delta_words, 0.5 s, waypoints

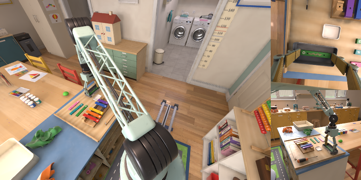R -481 852 888, -2 100 -4, -46 -5 -88, 143. Camera 1648, 0 69 72, 100 0 0

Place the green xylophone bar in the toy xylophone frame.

R left 4 up 61 near 23 tipaway 0 open 12
